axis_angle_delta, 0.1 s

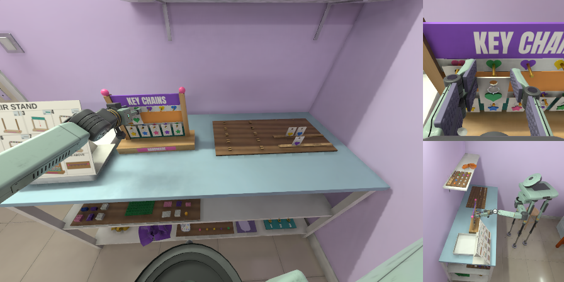R 877 102 237, 90 -27 -34, -29 -96 0, 45. Base. Head -21 42. Camera 234 -30 552, 70 -27 -66, -35 -94 0

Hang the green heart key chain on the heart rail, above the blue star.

position: 0.5 -0.2 -0.1; rotation: -0.40 0.80 -0.45 0.1; gripper: 4.2
base: 0.0 0.0 0.0
head: 0.1 0.0
